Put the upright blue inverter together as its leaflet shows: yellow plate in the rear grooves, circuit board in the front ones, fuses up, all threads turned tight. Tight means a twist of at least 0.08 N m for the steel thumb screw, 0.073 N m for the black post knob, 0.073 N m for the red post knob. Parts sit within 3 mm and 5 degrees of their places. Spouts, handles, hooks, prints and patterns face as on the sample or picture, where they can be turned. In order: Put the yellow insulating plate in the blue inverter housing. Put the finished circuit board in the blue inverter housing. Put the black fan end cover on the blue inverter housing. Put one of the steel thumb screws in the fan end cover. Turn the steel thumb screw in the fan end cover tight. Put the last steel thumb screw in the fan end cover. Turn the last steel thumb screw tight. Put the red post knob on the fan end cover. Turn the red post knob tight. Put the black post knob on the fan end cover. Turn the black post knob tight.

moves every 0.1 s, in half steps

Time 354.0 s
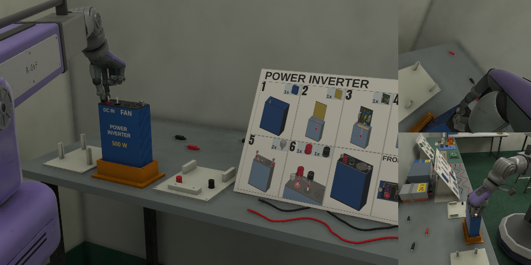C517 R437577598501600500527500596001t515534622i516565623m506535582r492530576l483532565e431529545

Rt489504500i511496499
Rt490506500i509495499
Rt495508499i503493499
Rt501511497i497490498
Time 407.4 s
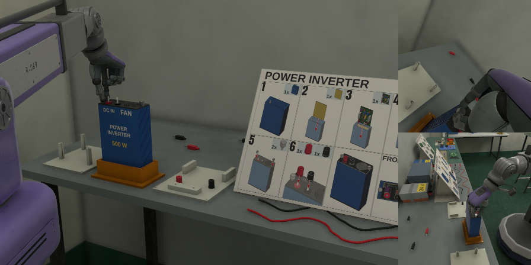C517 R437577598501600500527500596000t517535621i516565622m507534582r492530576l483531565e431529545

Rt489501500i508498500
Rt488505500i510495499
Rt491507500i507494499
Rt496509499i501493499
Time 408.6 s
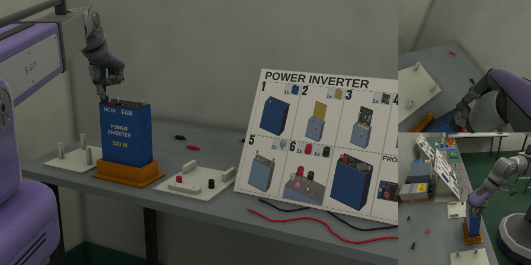C517 R436577598501600500527500596000t517541622i521555621m507535582r492530576l483531565e430529545

Rt503511494i498493497
Ri498493497
hold
Rt497495501i497508502
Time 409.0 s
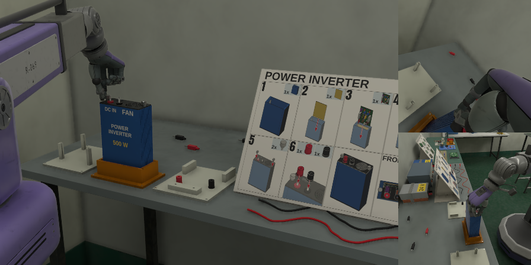C517 R437577598501600500527500596000t519543620i518554620m507535582r492530576l483531565e430529545

Rt498492501i498511502
Rt497491501i498511502
Rt495495500i502505501
Rt491500500i507500501
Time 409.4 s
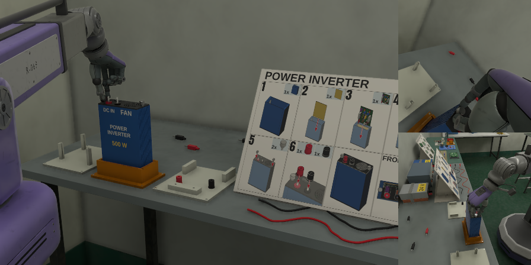C517 R437577598501600500527500596000t515534622i516565623m507534582r492530576l483531565e431529545

Rt488504500i510496500
Rt490506500i509495499
Rt494507500i504493499
Rt500511498i498491498
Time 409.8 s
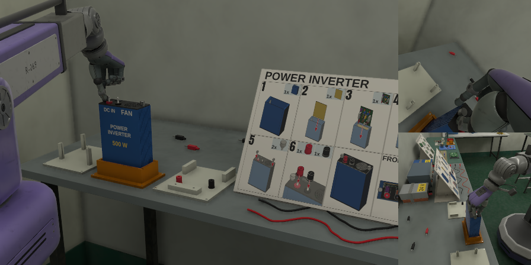C517 R437577598501600500527500596000t509537623i527560622m506535582r492530576l483531565e430529545

Rt505515496i495488496
Rt507512497i495492498
hold
Rt506511496
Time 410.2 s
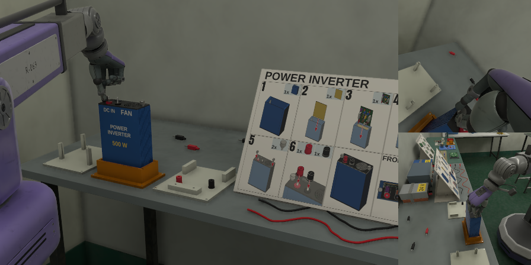C517 R437577598501600500527500596000t512538624i522555621m506536582r492530576l483531565e430529545

Rt506512495i498494498
Rt506513495i498494498
Rt504513494i497494497
Rt503512494i497493497
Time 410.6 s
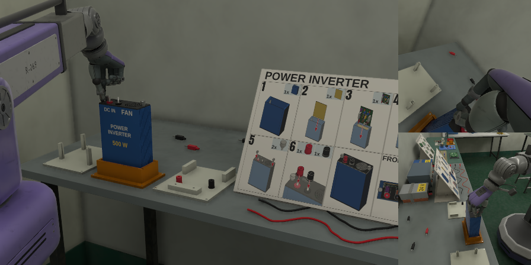C517 R436577598501600500527500596000t517541622i520554621m507535582r492530576l483531565e430529545

hold
Rt502510495
Rt498496501i498507502
Rt498493501i498510502
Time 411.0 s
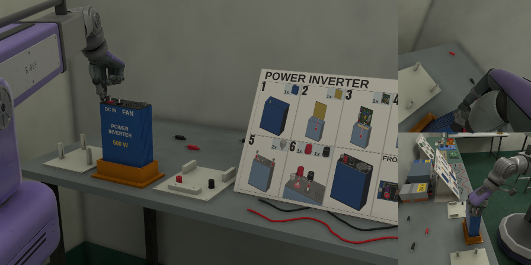C517 R437577598501600500527500596000t518542621i517555621m507535582r492530576l483531565e430529545

Rt498492501i498511502
Rt496494500i500506501
Rt492498500i505501501
Rt489502500i510498500
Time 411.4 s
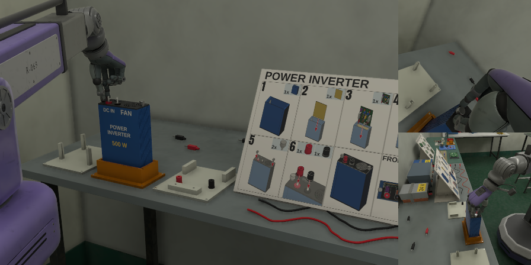C517 R437577598501600500527500596001t513534622i517565623m507534582r492530576l483531565e431529545

Rt489506500i510495499
Rt492507500i506494499
Rt498510498i500492498
Rt503514496i495489497
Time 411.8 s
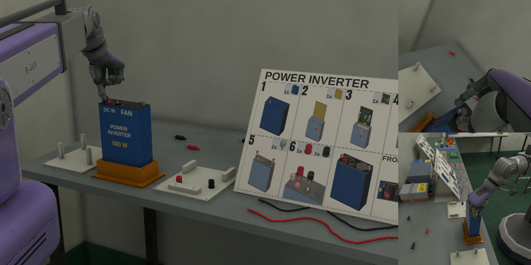C517 R436577598501600500527500596000t509537624i526558622m506536583r492530576l483531565e430529545

Rt506516495i495488496
Rt506511497i497494499
Rt506511497
Rt506512496i497495498
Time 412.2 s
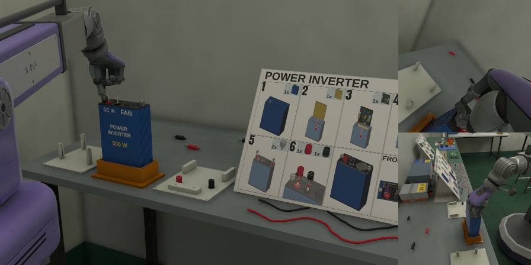C517 R437577598501600500527500596000t512538624i523555621m506536582r492530576l483531565e430529545

Rt506512495i497494498
Rt506513494i497493498
Ri498493498
Ri498493497
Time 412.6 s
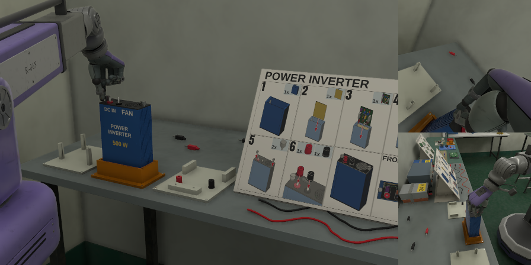C517 R437577598501600500527500596000t518542622i519554621m507535582r492530576l483531565e430529545

Rt501510495
Ri499494498
Rt498495501i498509502
Rt498491501i498512502
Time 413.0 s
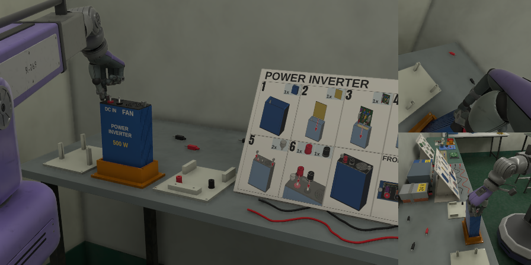C517 R437577598501600500527500596000t518542621i517555621m506535582r492530576l483531565e430529545

Rt497492501
Rt494496500i503505501
Rt490501500i508499501
Rt488504500i510496500
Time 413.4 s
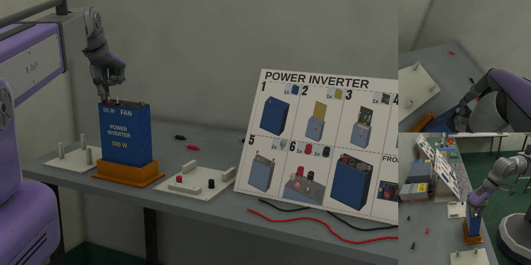C517 R437577598501600500527500596000t512535622i520565623m507534582r492530576l483531565e431529545

Rt491506500i508494499
Rt495508499i502493499
Rt501512497i497490497
Rt505516495i495488496
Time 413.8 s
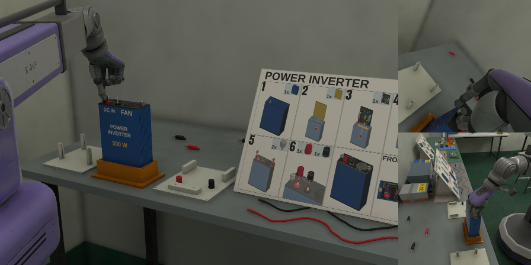C517 R437577598501600500527500596000t510537624i525556622m506536583r492530576l483531565e430529545

Rt506512497i496493498
Rt506511497
Rt506511496
Rt505512495i497494498
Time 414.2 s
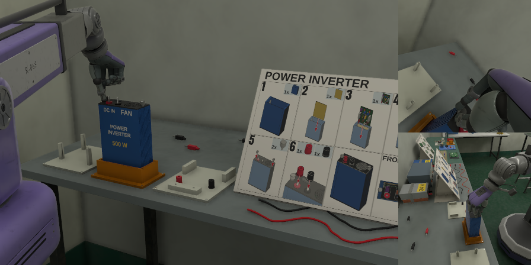C517 R437577598501600500527500596000t513539624i522555621m506536582r492530576l483531565e430529545

Rt505513495i497494498
Rt504513494
Rt504512494i498493498
Rt503512494
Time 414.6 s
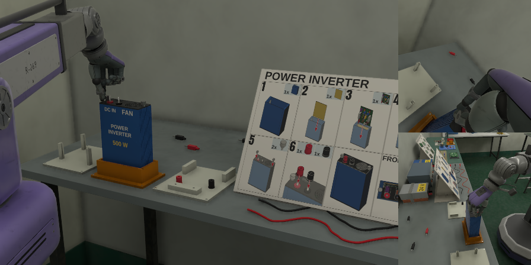C517 R437577598501600500527500596000t518542622i519554621m507535582r492530576l483531565e430529545

Ri499494498
Rt498496501i498508502
Rt498493501i498511502
Rt498492501i498512502
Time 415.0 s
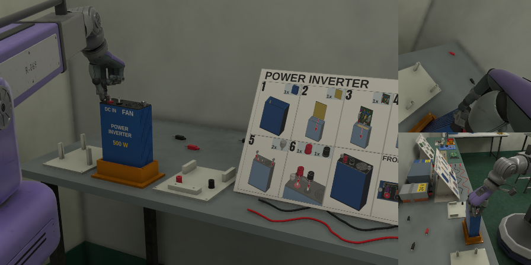C517 R437577598501600500527500596000t518539622i517560622m507534582r492530576l483531565e430529545

Rt496495500i501506501
Rt492499500i506501501
Rt489503500i510497500
Rt489505500i509495499
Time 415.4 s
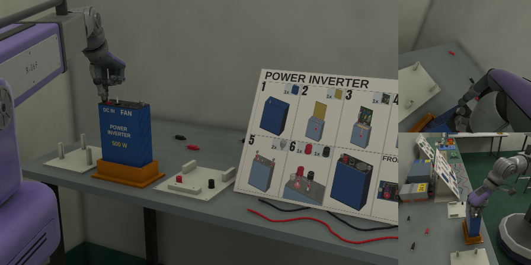C517 R437577598501600500527500596000t511535622i522565623m507534582r492530576l483531565e430529545

Rt493507499i504493499
Rt498510498i498491498
Rt504515496i495488497
Rt505516495i495489496
